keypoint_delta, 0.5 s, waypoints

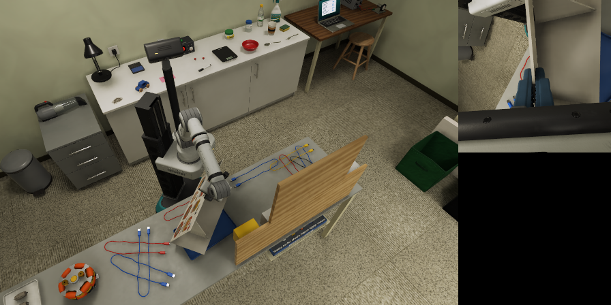R -115 1184 692, -34 83 44, 82 49 -30, 3. Base. Camera 1481, 0 78 62, 100 1 0

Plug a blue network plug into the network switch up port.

R459504451459503427452498448 B500500500
